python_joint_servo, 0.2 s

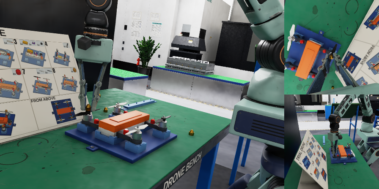R joints -34 36 2 95 -1 49 -92, 460 304 91, 0 0 -100, 79 62 0, 15. Torso joints 346. Base. Camera -10 855 287, 47 -86 -21, -85 -50 13
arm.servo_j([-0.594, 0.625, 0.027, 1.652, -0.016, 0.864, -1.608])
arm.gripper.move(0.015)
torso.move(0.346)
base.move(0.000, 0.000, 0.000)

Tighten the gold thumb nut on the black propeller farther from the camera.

arm.servo_j([-0.675, 0.633, -0.084, 1.643, 0.069, 0.875, -1.166])
arm.gripper.move(0.011)
